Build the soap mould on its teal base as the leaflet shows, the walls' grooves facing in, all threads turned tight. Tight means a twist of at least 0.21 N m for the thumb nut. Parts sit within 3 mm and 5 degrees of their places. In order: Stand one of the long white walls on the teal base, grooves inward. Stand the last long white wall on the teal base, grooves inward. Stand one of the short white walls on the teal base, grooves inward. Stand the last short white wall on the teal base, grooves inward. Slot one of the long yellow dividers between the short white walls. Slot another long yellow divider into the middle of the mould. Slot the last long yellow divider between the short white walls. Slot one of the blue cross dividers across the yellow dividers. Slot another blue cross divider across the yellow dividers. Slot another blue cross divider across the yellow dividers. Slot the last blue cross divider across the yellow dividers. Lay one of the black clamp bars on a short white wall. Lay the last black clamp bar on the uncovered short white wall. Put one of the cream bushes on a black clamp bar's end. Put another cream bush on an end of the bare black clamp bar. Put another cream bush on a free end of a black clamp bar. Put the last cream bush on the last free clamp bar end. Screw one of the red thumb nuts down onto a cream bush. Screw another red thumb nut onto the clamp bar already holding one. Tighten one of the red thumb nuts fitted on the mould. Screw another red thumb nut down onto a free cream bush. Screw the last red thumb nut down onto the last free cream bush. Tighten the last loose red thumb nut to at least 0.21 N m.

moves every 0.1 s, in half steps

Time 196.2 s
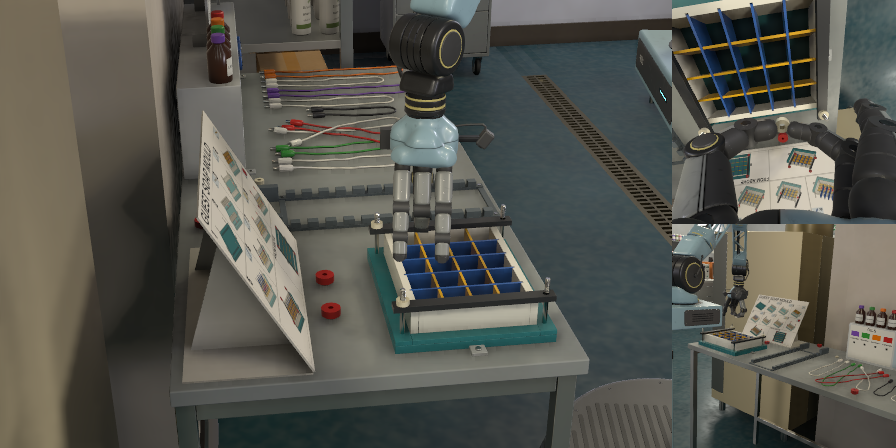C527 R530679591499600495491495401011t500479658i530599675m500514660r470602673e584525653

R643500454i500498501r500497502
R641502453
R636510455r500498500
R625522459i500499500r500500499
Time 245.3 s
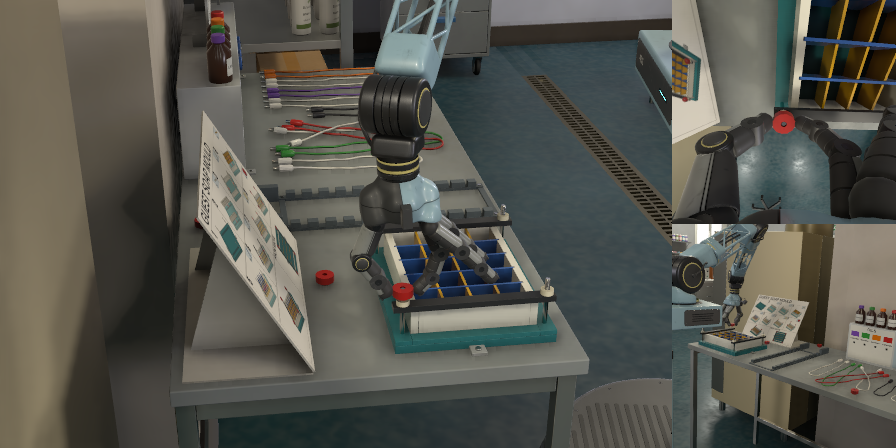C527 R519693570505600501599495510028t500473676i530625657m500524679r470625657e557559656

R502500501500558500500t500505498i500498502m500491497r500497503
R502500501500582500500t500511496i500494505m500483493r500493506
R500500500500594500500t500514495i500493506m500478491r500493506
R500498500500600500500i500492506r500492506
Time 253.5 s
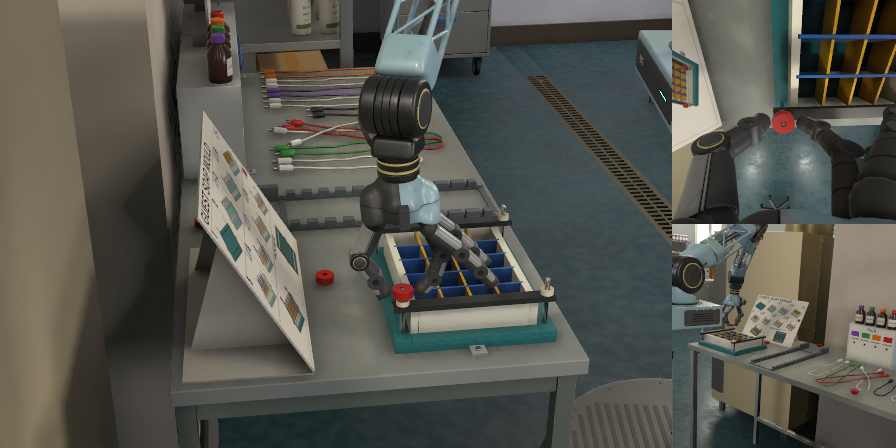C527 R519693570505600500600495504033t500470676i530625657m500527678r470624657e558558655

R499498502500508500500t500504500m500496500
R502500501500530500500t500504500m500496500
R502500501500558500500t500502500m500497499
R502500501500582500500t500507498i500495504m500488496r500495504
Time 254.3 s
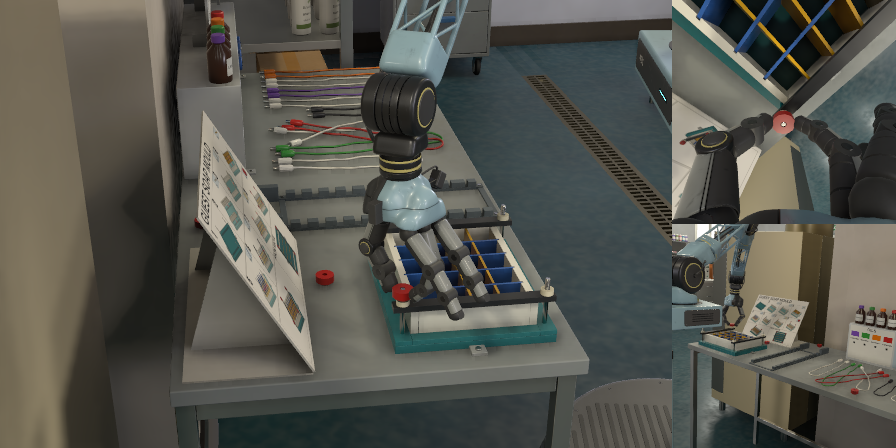C527 R519693570503600496567495426026t500474675i530617663m500523677r470616664e565551648

R500498500500602500500i500492506m500479492r500492505
R498498499500602500500i500492505r500492505
R498498499500604500500i500492505r500492505
R497500501500604500500i500492505r500492505
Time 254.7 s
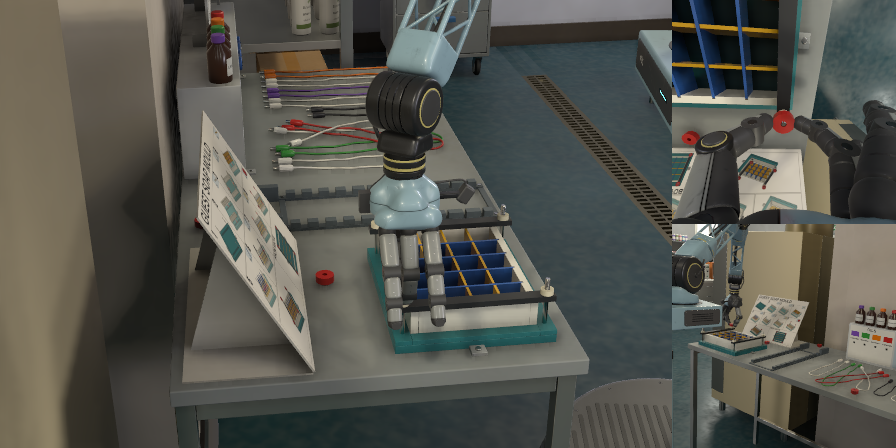C527 R519693570501600495510495401026t500474675i530608670m500523677r470608669e571546640

R499500502500606500500i500492505r500492504
R499500502500606500500i500493504r500491504
R499500502500606500500
R499500502500606500500
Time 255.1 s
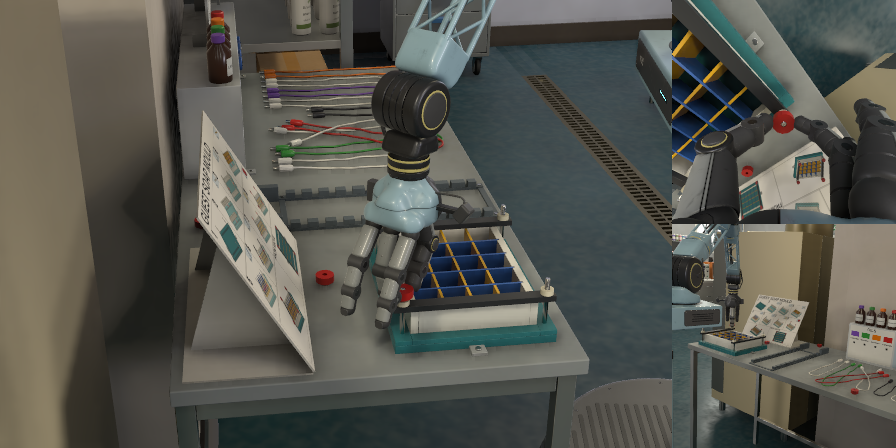C527 R519693570497600496433495426026t500474675i530599675m500523677r470597675e579542630

R499500502502606501500
R498500504502606501500
R498500504502606501500
R500500504500608500500
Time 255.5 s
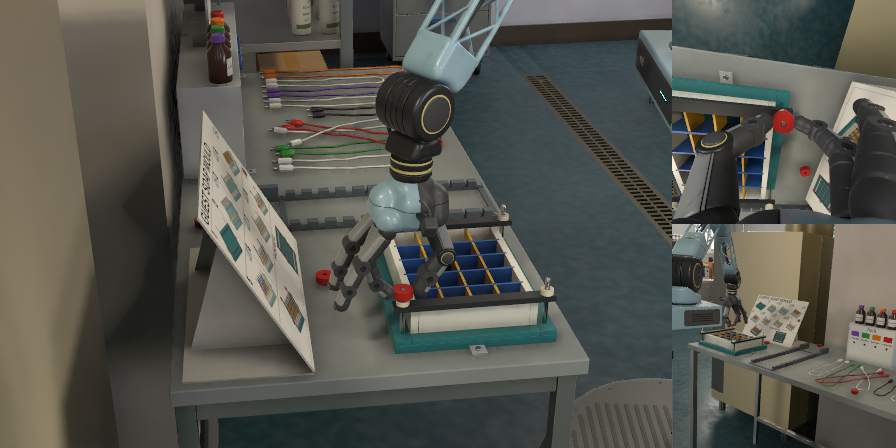C527 R519693570495600499401495490026t500474675i530598675m500523677r470595675e588542619

R500500504500608500500
R500500504500606500500
R500500504502606501500
R502500505503606499500
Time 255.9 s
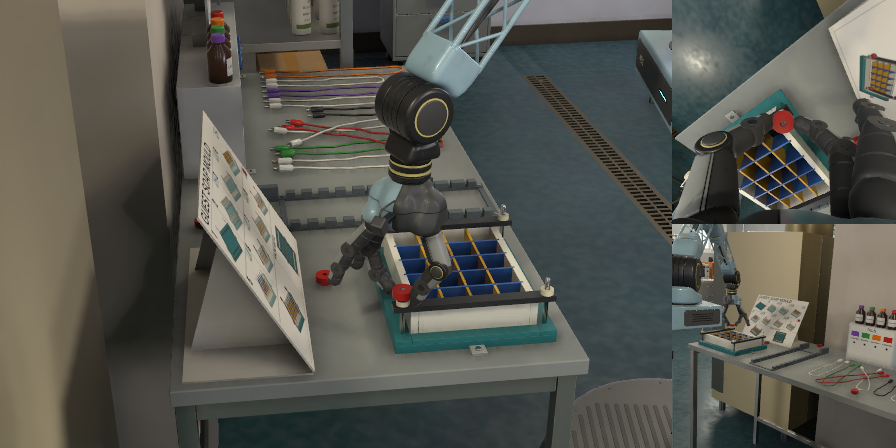C527 R518693570496600502421496561026t500473675i530598675m500522677r470595675e595545609

R502500505503606499500
R502500505500606500500
R503500504500606500500
R503502504500606500500
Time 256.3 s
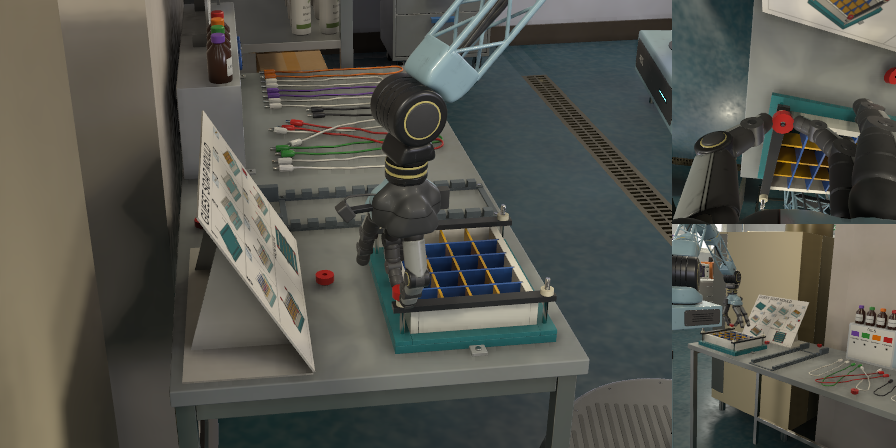C527 R518693570499600504483496598026t500473675i530598675m500522677r470595675e601549601

R503502504501606498500
R503500504503606499500
R503502504503606499500
R504502502500598500500
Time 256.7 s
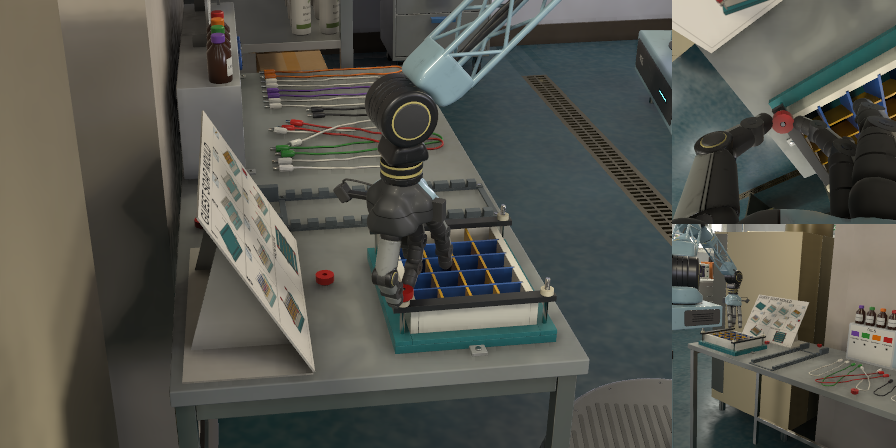C527 R518693570503600504554495584026t500473675i530598675m500522677r470595675e605554594

R504500502500570500500
R504500502500540500500
hold
R504500502501504498500
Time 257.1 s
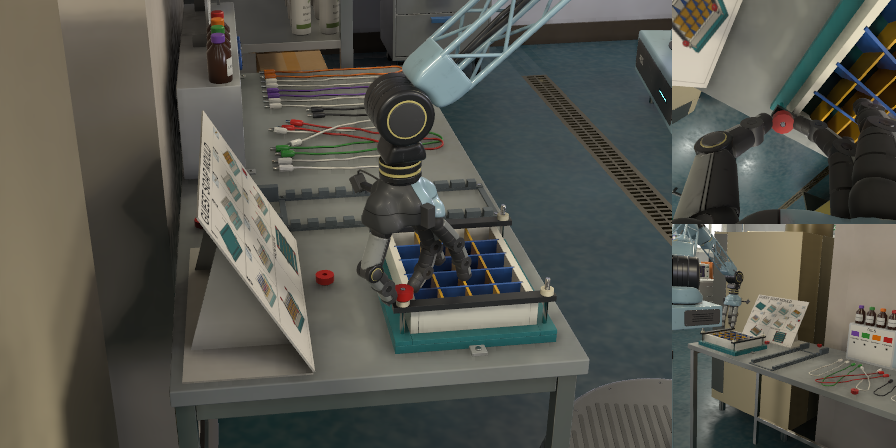C527 R519693570504600503580495560026t500473675i530598675m500522677r470595675e607555592

hold
hold
R502498501500500500500
hold
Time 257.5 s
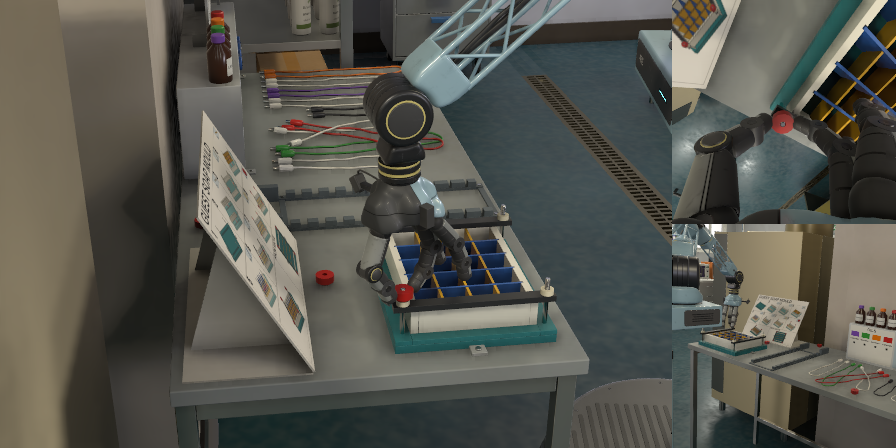C527 R519693570504600503580495559026t500473675i530598675m500522677r470595675e607556592

hold
hold
R500500500500500500500
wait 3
R502500501500496500500i500499500m500482494r500499501
R504500502500494500500t500506498m500492497
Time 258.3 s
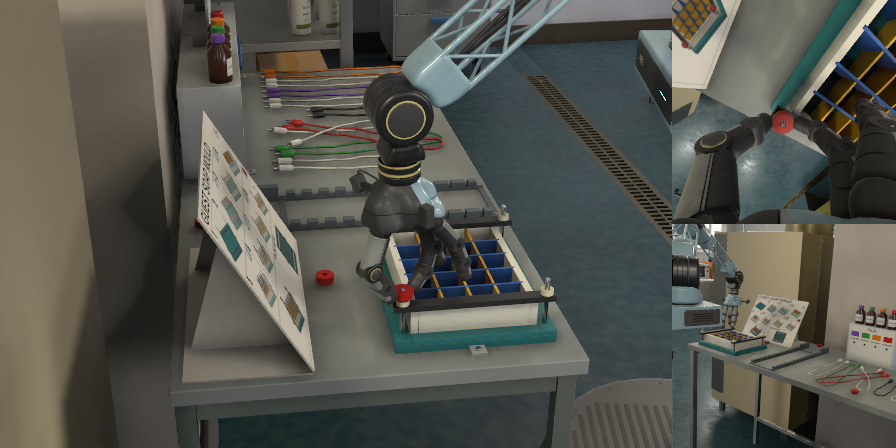C527 R519693570504600503580495560026t500473675i530598675m500522677r470595675e607556592

R504500502500494500500t500499500i500501500m500500501r500500499
R504500502500494500500i500501500m500501500r500500499
hold
R502498501501496498500t500500499m500501500r500501500
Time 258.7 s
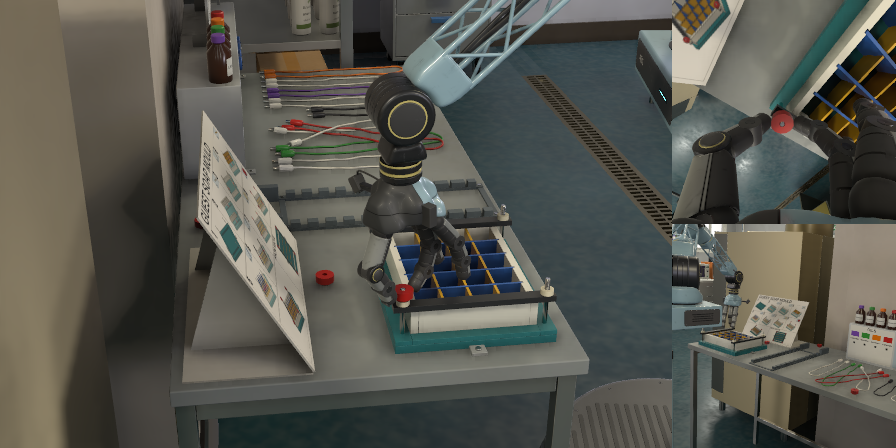C527 R519693570504600503578495563029t500471676i530599675m500523678r470595675e607555592

R499486502t500499500i500501499m500503500r500503499
R497470505500494500500t500495500i500506497m500507500r500507497
R491456514499476502500t500495500i500515491m500507500r500513493
R488454521500452500500t500496500i500519487r500520488
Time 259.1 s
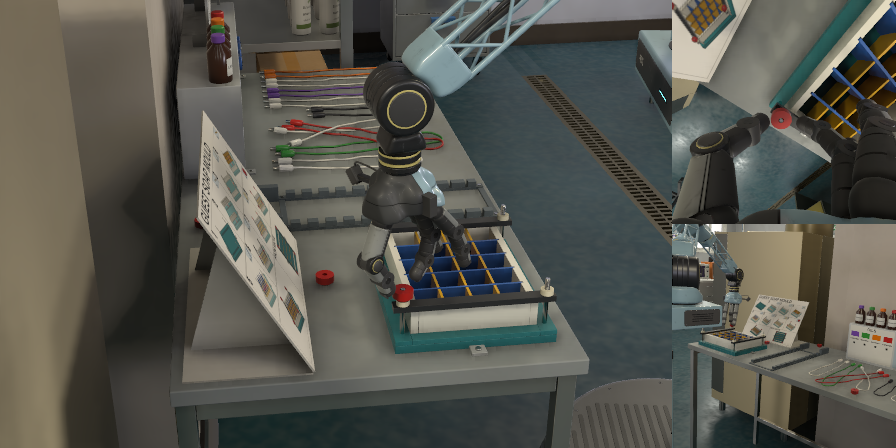C527 R518688571504600504573495568038t500467676i530605672m500529678r470602672e607552594

R483462527500430500500t500499500i500517488m500503500
R481470531500416500500i500512490r500511493
R481474535500408500500i500507494r500507495
R480478539500406500500i500503497r500507495
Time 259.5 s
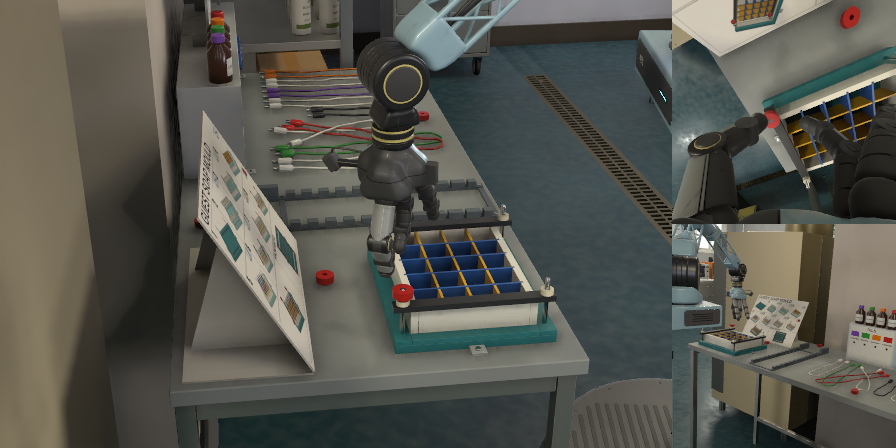C527 R515682577501600505526495596042t500466676i530620661m500531678r470619661e604544602

R476484537500408500500i500503497r500505496
R477488540500408500500i500503497r500503497
R476490542500408500500i500503497
R475492544500408500500i500503497r500503497
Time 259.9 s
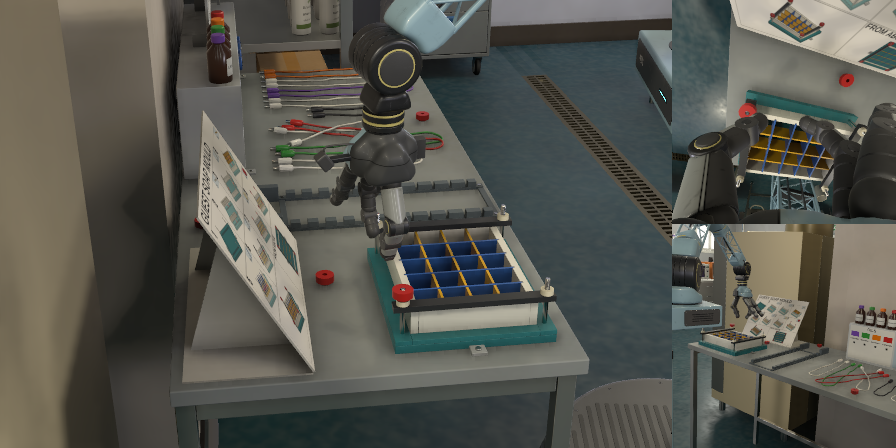C527 R510679585498600505462495592042t500466676i530618662m500532678r470621661e597538613

R473494545500408500500i500506494r500503497
R472496546500408500500r500503497
R474498547500408500500r500503497
R475498544500408500500r500503497
